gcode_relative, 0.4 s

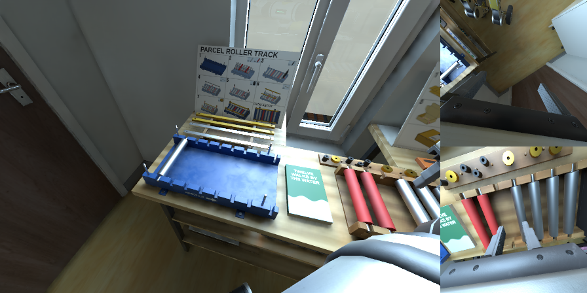R 119 -572 122, 0 1 -100, -65 -76 -1, 37. L 360 329 341, 0 0 -100, 0 100 0, 110. Base. Head -23 44. Camera 116 -32 449, 67 -28 -69, -39 -92 0

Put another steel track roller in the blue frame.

T1 G91 G1 X-11.9 Y-11.5 Z-13.7
